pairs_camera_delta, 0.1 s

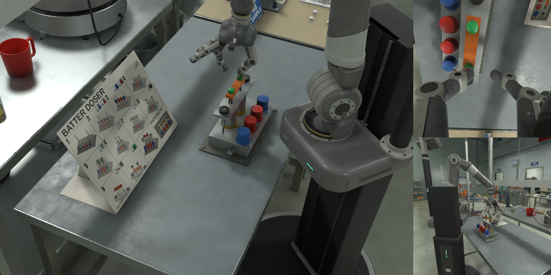R 85 -225 1653, -8 71 70, -95 -27 17, 28, tips 0 -26 176, 30 125 157, 0 25 178, -30 121 161. Base. Camera 2017, 3 -72 -69

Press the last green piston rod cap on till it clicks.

position x=+0 y=+9 z=+7 rotation rx=+0.1 ry=-0.1 rz=+0.2 grip=+1 thumb thumb_x=+0 thumb_y=+0 thumb_z=+0 middle middle_x=+0 middle_y=+0 middle_z=+0 ring ring_x=+0 ring_y=+4 ring_z=-4 | base forward=+0 left=+0 turn_left=+0.0
